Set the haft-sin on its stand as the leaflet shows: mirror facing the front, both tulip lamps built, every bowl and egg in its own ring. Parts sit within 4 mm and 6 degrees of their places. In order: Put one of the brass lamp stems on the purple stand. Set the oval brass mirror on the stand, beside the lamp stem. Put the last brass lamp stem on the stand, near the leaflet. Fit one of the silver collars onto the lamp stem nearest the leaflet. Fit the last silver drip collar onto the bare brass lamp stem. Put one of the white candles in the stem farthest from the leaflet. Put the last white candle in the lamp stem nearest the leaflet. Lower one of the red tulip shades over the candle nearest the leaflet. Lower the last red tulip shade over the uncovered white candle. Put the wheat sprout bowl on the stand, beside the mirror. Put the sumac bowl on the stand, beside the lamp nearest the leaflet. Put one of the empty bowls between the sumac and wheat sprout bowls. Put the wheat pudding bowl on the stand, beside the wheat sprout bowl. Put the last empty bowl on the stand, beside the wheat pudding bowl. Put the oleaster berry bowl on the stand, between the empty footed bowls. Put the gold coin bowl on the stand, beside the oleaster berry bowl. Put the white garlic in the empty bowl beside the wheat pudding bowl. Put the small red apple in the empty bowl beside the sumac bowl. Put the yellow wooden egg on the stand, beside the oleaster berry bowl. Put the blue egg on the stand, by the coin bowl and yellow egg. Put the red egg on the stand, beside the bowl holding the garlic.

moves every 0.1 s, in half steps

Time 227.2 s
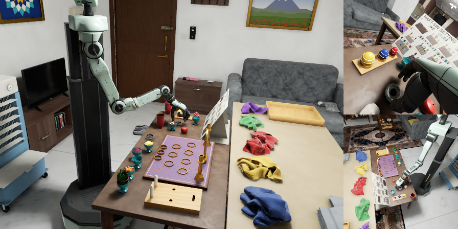C523 R528704713500600500599500511068t519513649i531599650m508600650r486549580e421668676

hold
hold
R498512498
R496526498
R496530500500498500500
R496526500
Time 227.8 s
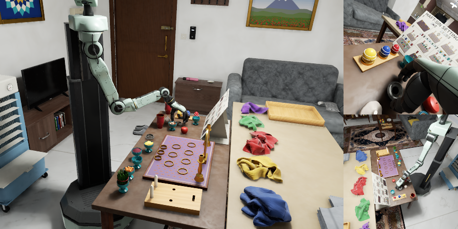C523 R527709713500600500599500512068t519513649i531599650m508600650r486549580e419668675

R498516500
hold
hold
Rt500504500i500498500m500498500
Rt500507500i500495500m500495500
hold
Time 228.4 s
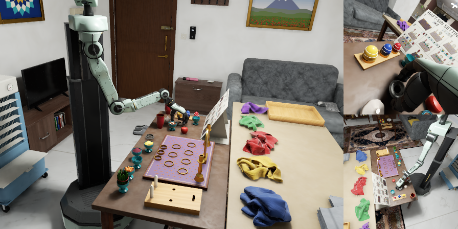C523 R527711713500600500599500512060t519517649i531596650m508597650r486549580e419669675

Rt500505500i500495500m500495500
Rt500504500i500495500m500495500
Ri500495500m500495500
Rt500503500i500495500m500495500
Rt500504500i500495500m500495500
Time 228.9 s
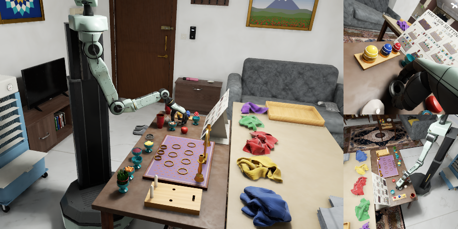C523 R527711713500600500599500512048t519522649i531589650m508590650r486549580e419669675

Rt500504500i500495500m500495500
Rt500504500i500495500m500495500
Rt500499500i500495500m501500500
Rt501506499i500498500m500498499r500500499
Rt501512498i499496499m500495498r500500496
Rt502518497i499495499m500493498
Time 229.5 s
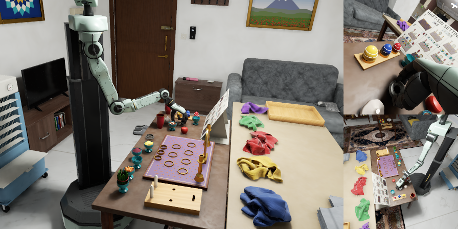C523 R527711713500600500599500512043t519524649i531585650m508587650r486549579e419669675

Rt501516497r500500496
Rt501517497i499492499m500491498r500500497
Rt501516497i499492498m500490497r500500497
Rr500501497
Rr500501497
